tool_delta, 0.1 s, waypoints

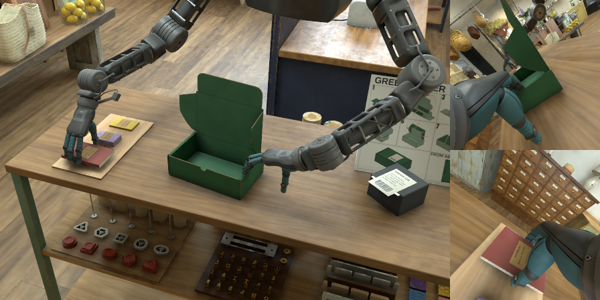R -430 897 1290, -1 100 0, -35 0 -94, 85, tips 16 -2 124, 21 98 126, 4 98 125, -12 98 122. L 125 869 1122, -30 94 14, 83 33 -45, 96, tips 16 12 123, 21 -105 124, 4 -107 125, -13 -107 122. Base. Camera 1776, 1 57 82, 100 -1 0

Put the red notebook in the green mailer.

R503499464500500499485t500522500i500489501m500491500r500498500 L503507511494501499492t500501500i500513503m499506502r500500500 B500500500
